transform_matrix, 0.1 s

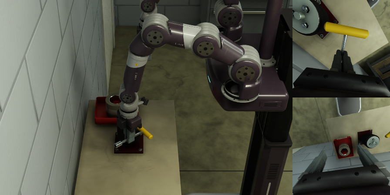R 381 -198 341, 0 1 -100, 0 100 1, 94. L 451 151 164, 0 -1 -100, -62 78 -1, 8. Base. Camera 385 1450 1367, 0 -79 -61, -100 0 0
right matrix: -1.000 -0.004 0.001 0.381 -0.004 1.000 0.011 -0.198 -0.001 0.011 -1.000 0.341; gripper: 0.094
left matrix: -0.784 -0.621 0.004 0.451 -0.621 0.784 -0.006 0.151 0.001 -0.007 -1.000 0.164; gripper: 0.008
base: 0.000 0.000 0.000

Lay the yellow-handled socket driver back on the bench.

right matrix: -1.000 -0.004 0.002 0.381 -0.004 1.000 0.002 -0.198 -0.002 0.002 -1.000 0.341
left matrix: -0.896 -0.444 0.002 0.456 -0.444 0.896 0.001 0.195 -0.003 0.000 -1.000 0.128; gripper: 0.000
